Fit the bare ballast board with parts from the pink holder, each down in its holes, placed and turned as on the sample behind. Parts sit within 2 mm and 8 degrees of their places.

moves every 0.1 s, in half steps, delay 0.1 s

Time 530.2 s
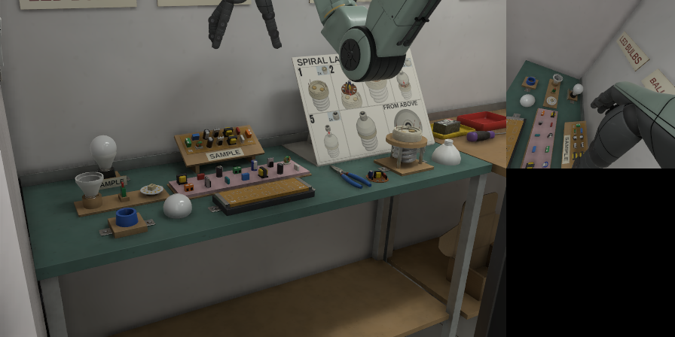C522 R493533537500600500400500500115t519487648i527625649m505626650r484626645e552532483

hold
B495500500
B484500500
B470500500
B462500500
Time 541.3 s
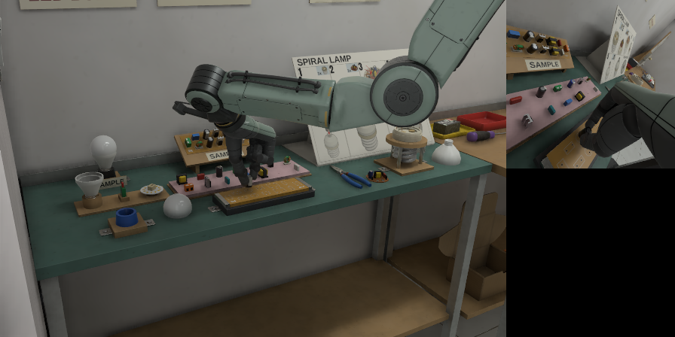C522 R495601501506600506564492577002t520541649i522571650m508554576r486552567e557541444

hold
hold
R501502498
R501504498
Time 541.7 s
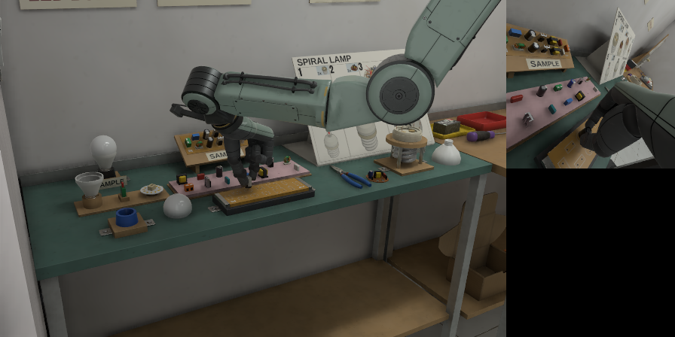C522 R494602501507600506564491577002t520541649i522571650m508554576r486552567e555540444

R500506500
R500506500
R500506500
R500504500
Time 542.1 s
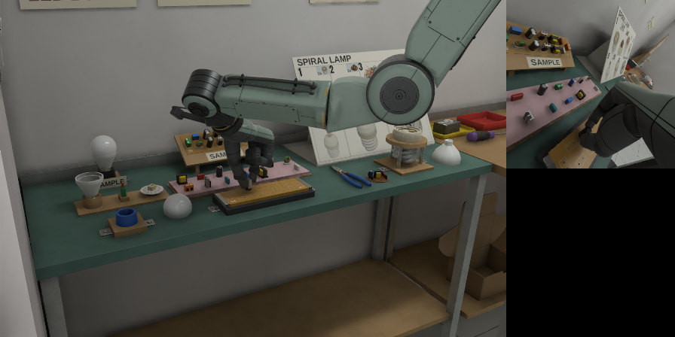C522 R494603501507600506564491577002t520541649i522571650m508554576r486552567e555540444

hold
hold
Rt502508498i500494498
Rt500502500i500499500
R500500500t500499500i500501500
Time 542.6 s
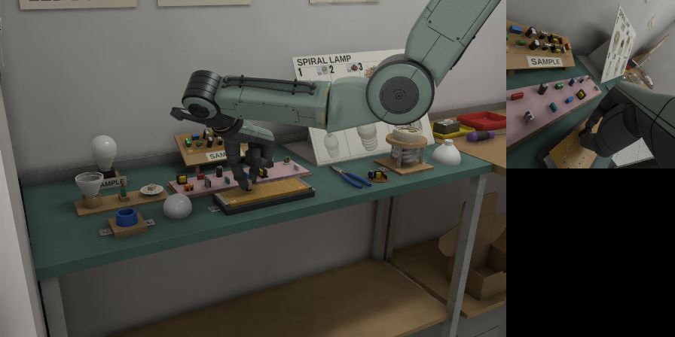C522 R494603501507600506564491577003t520541649i521572650m508554576r486552567e555540444

hold
Rt500499500
Rt500499500i500501500
Rt500496500i499504500
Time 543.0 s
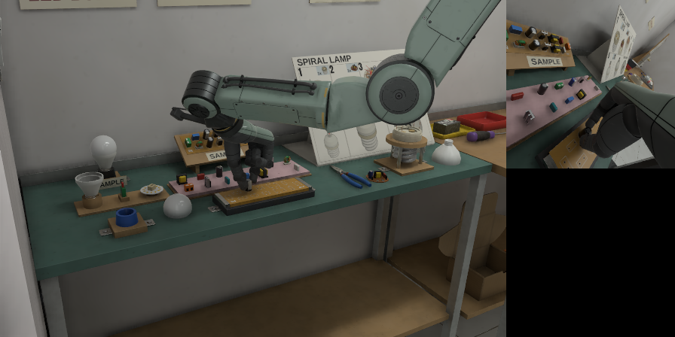C522 R494603501507600506564491577005t519539649i521573650m508554576r486552567e555540445

Rt500494500i499506500m500498504r500498505
Rm500499504r500497507
Rt500498500i500502500m500499509r500497509
Rm500501506r500499507
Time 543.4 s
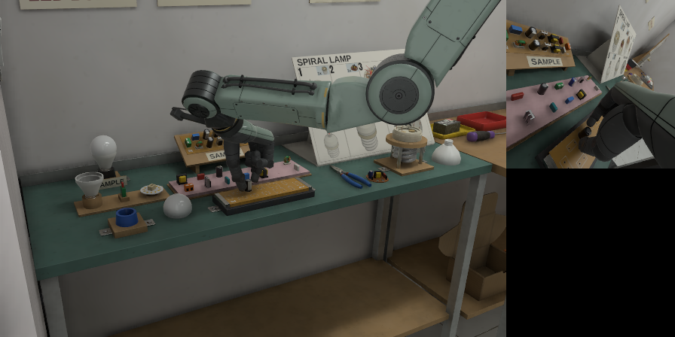C522 R494603501507600506564491577012t519534649i521578650m508553580r487549572e555540445

Rm500500504r500500505
Rm500500503r500500503
Rm500500503
hold
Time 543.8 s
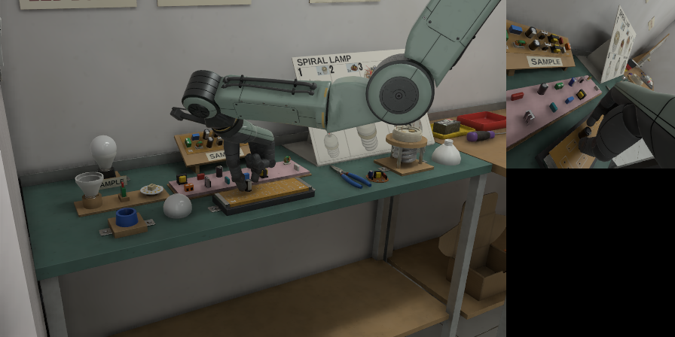C522 R494603501507600506564491577012t519534649i521579650m508552586r487549579e555540445

Rm499500503r500500501
hold
R500494500t500499500i499501500
R500476500
R494464508500496500500
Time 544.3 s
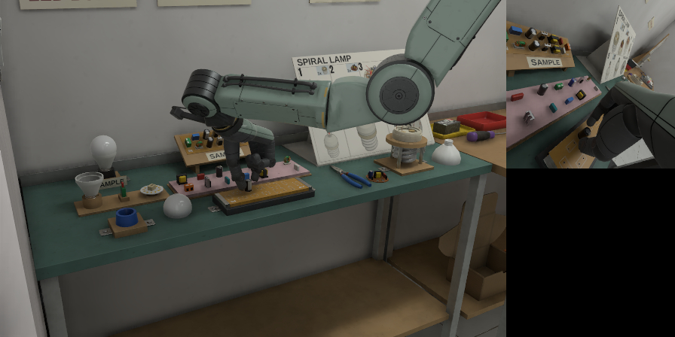C522 R494602501507600506564491577013t519534649i521579650m507552589r487549580e555540445

R477476535500480500500
R461494561499464502500
R453500575500456503500
R450500580500452503500
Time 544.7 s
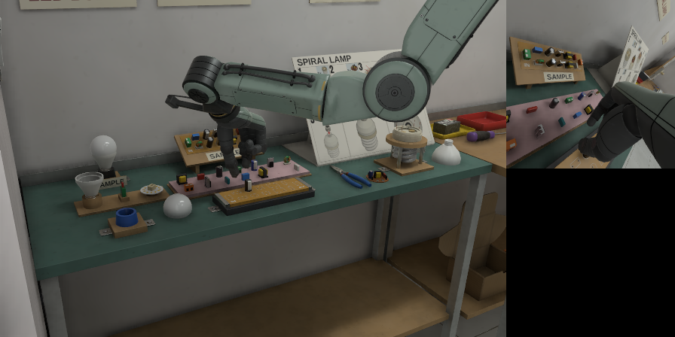C522 R488598510505600506548492587013t519533649i520579650m507552589r487549580e555539447

R448500579499450504500
R454506570501456506500
R471518548502472504500
R485526524500486503500
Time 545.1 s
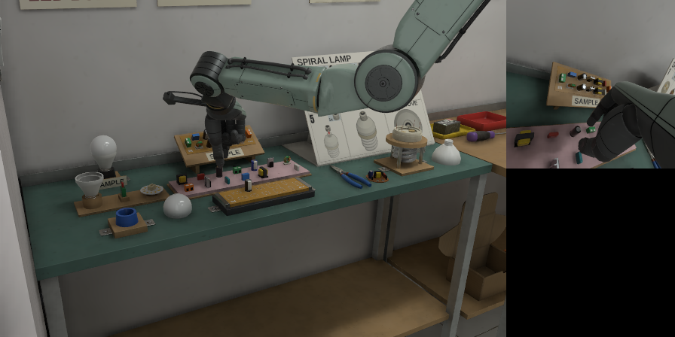C522 R478599527501600507517493598013t519533649i520579650m507552590r487549580e553537453

R493518510
hold
hold
hold
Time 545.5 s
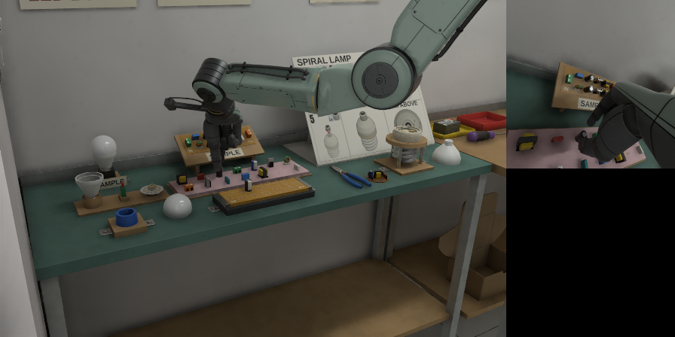C522 R476602529500600507513493599013t519533649i520579650m507552590r487549580e552536454

R500506500t500502500i500497500
R500514500t501506499i501496499m500500499r500500499
R500518500t500502500i500498500m501500500r500499500
R500516500r500499500
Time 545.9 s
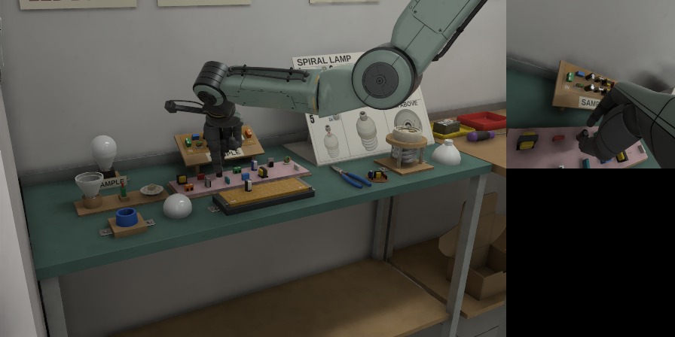C522 R476604529500600507513493599009t520536649i521577650m508552589r487549579e552537454

R500508500t500499500m500500501r500500501
hold
Rr500501500
hold
Rt500502500i500498500
Rt500505500i501494500
hold
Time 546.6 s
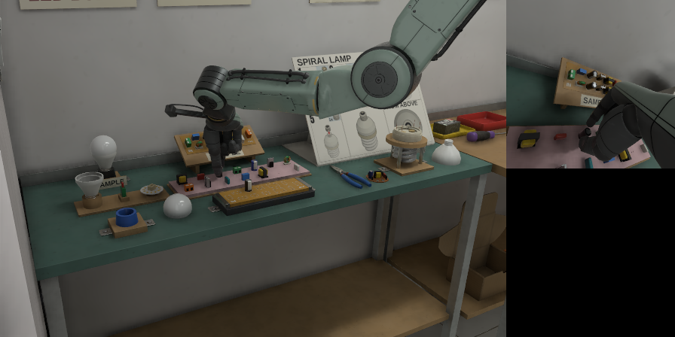C522 R476606529500600507513493599009t520536649i521577650m508552590r487549580e552536454

Rt500505500i501494500
Rt500500499i500498500
Rt500504499i500495499m500500499r500500499
R500502500t500508498i501492497m500500496r500500496
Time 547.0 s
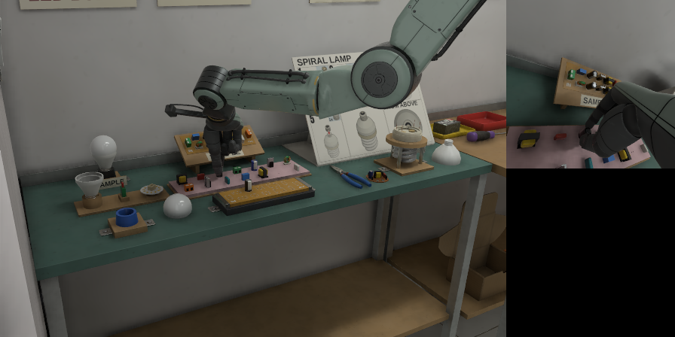C522 R477606529500600507513493599003t520540649i521572651m508552590r487549580e552536454

Rt501511497i502490496
Rm500500496r500500496
Rt502511497i502490497m500500496r500500497
Rm500500496r500500497
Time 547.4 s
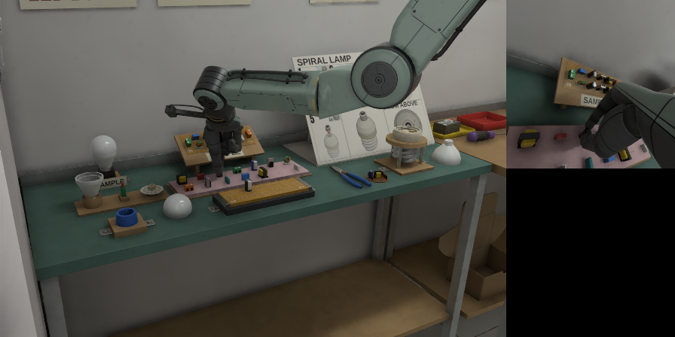C522 R477606529500600507513493599001t519541648i522571650m508553586r487549576e552536454

Rm500500496r500500497
Ri501490497m500500496r500501497
R500498500
R500488500m500500497r500501497
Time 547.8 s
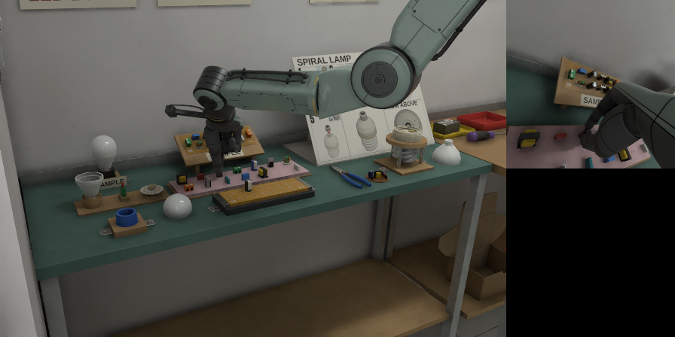C522 R477606529500600507513493599001t519541648i522570650m508553581r487549572e552536454

R500476500m500500497r500501497
R501454498
R504438495500498500500m500501498r500501498
R509450484501482498500
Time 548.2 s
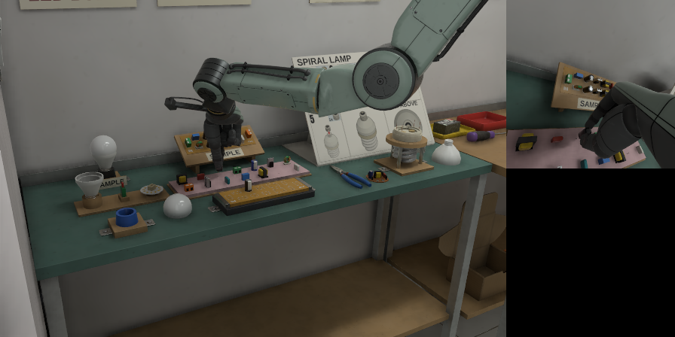C522 R477600529500600507513493599001t519541648i522570650m508553577r486551568e553537454

R517472473501464498500
R522488466500452500500
R527498463500448500500
R528502461500448500500
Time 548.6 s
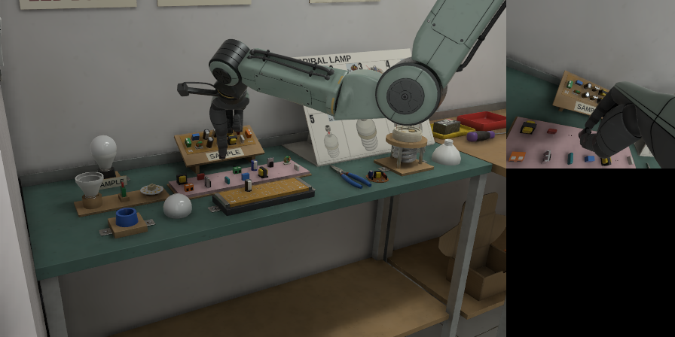C522 R479592523499600507489493599002t520541648i522570650m508554576r486551567e564543449

R526502460499448502500
R525500462499448502500
R527500463500448500500
R527502463500448500500
